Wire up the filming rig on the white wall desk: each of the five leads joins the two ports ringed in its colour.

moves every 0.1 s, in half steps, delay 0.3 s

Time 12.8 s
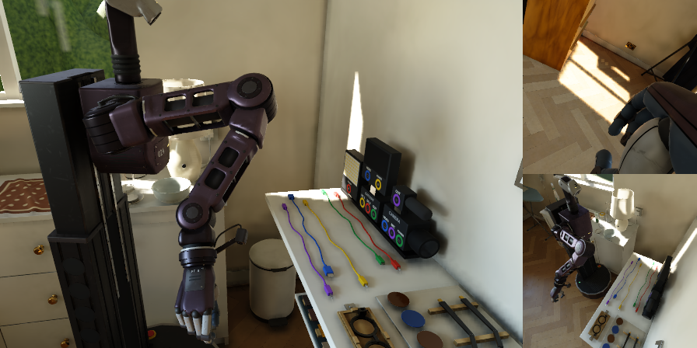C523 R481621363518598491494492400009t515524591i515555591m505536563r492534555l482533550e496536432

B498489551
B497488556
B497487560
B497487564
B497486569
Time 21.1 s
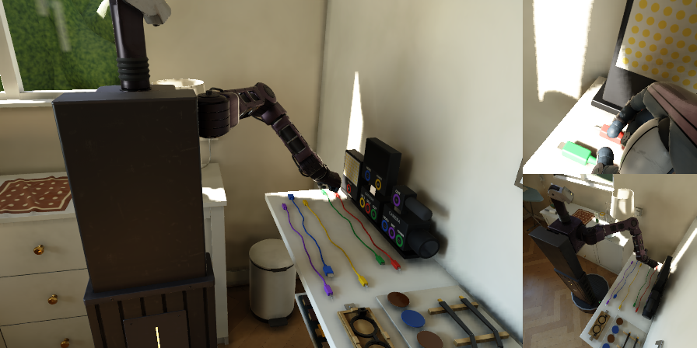C523 R561641547496588547598494520004t514527590i515552592m505536563r492534556l482533550e497557534

R499510501
hold
Rt500499501
hold
R499502501t500504501i501495500
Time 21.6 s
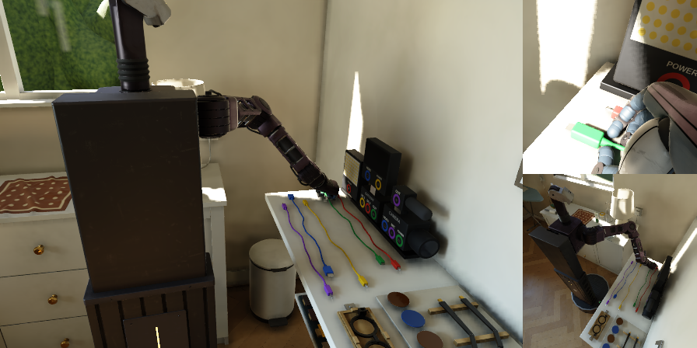C523 R561648549496588547598494520004t515528590i515552592m505536563r492534556l482533550e494566534

hold
Ri500495500
Rt499502501i500495500
Rt499499500i500499499r500500499
Rt499501499i501497498m500500498r500500498l500500499
Rt499504498i501494497m500500497r500500497l500500498
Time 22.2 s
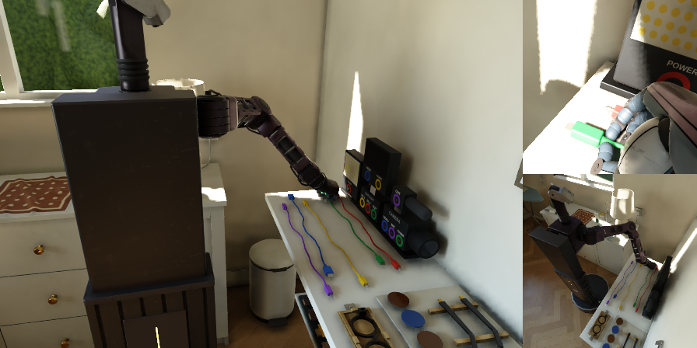C523 R561648549496588547598494520000t516531590i516548592m505536563r492534556l482533550e494566534

Rl501500498
Rm500500497r500500497l501500498
Rm500500497l501500498
Rr500500498l500500498
Rm500500497r500500498l500500498
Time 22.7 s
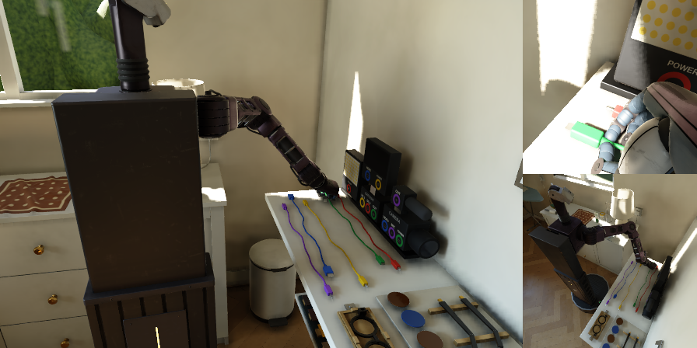C523 R561648549496588547598494520000t516531589i516545591m505536560r492534553l482533548e494566534

R497492500
R496476498m500500497r500500498l500500498e484496507
R492460494500508500500i501496498r500501498e471482513
R486454486501524501500t500503499i500497498m500501499r500501499l500501499
R484458477501536501500i500498499m500501501r500502500l500501500
R485466467501542501500m500500502r500501501l500501501
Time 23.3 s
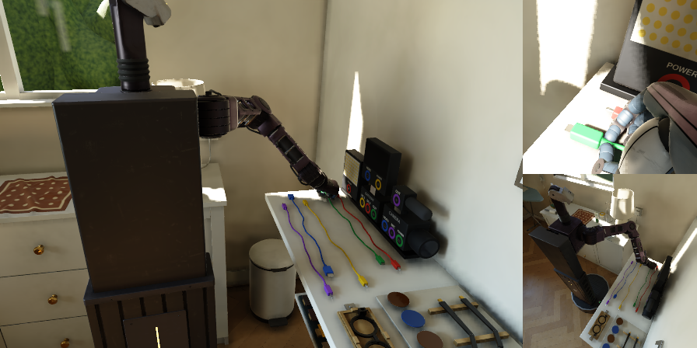C523 R561646549496588547598494520000t515530590i516545592m505536554r492533549l482533545e492565536

R485474459501544501500m500500502
R487482454501544501500
R490488452501544501500
R494492450500544503500
R494492450500544503500
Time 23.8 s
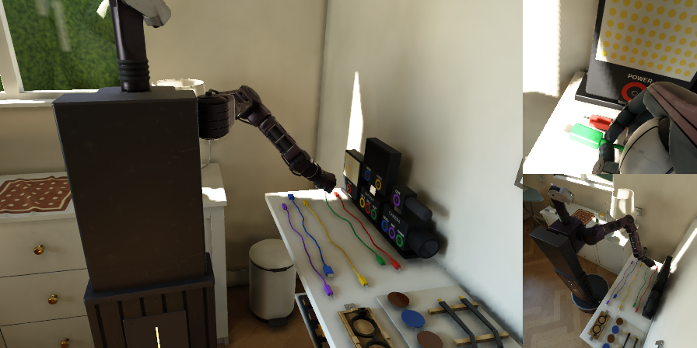C523 R558638543507588547600495494000t515530590i516546592m505537555r492535549l482534545e485558538

R497494450501544501500
R497496450501544501500
R500498450503544503500
R501498452501544504500
R505500451500544503500
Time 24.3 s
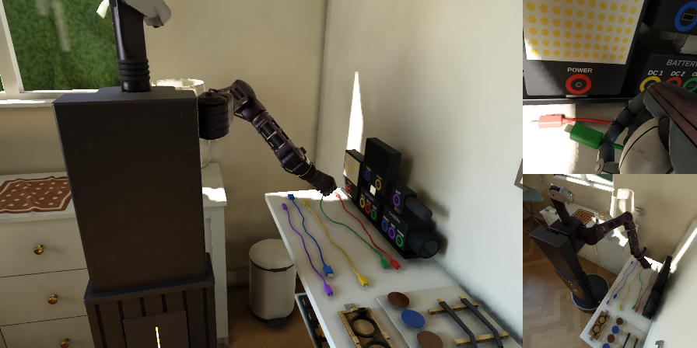C523 R558636531523588542590497456000t515531590i516546592m505537556r492535550l482534545e481554540

R507500449500544503500
R507500452501544501500
R507500452501544501500
R510500452501544501500
R512500452500544503500
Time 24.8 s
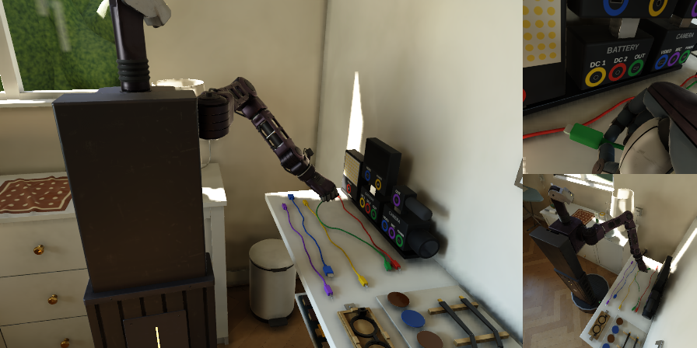C523 R559636519535588533569500428000t515531590i516546592m505537556r492535550l482534545e483552539

R514500454500544503500
R515502455500542503500
R515502455501544501500
R521504452501540501500e538510488
R528504448501536501500
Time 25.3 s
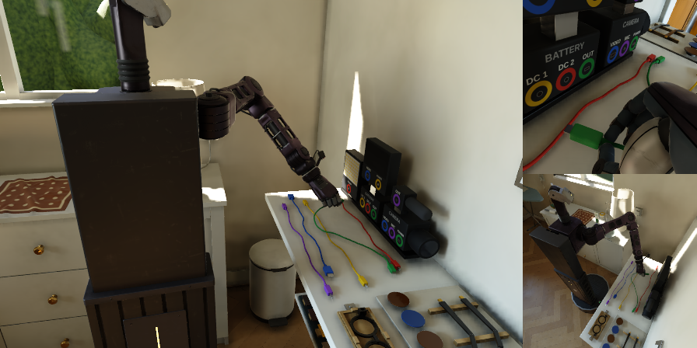C523 R562636509542588521543501410000t515531590i516546592m505537556r492535550l482534545e488551538

R540504446501524501500
R549504450501512501500
R552504462
R547504477
R533500491
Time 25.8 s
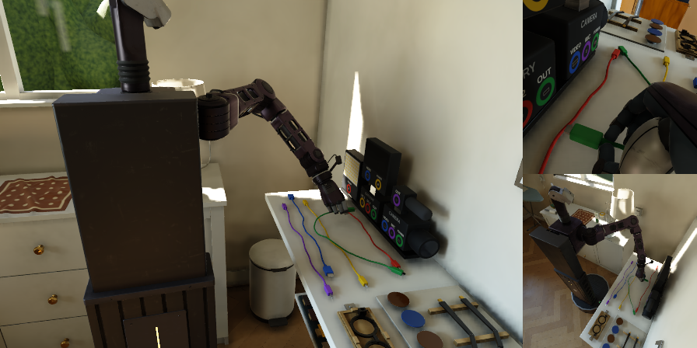C523 R568638498545589509514503401000t515531590i516546592m505537556r492535550l482534545e498553534

hold
R503498500
hold
hold
hold
